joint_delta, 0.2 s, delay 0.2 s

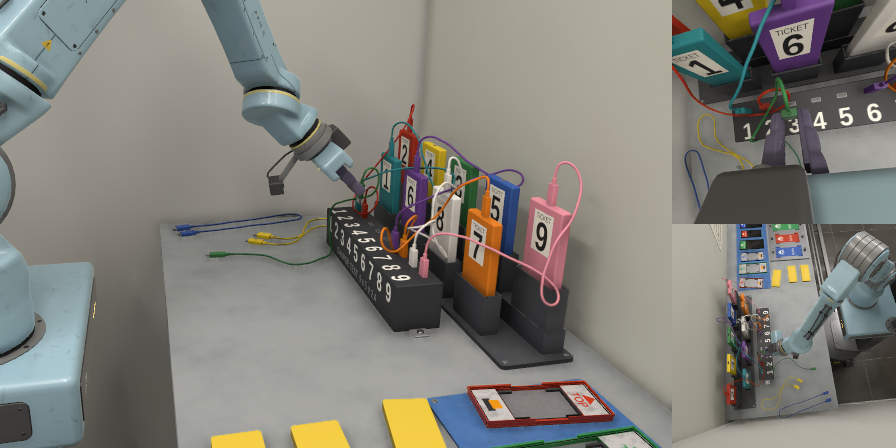R joints -34 38 3 111 -113 31 125, 581 282 932, 69 0 -72, -1 -100 0, 14. Torso joints 521. Base. Camera 254 -732 1212, 27 91 -31, 96 -27 3

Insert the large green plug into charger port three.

R503546498493336569625487
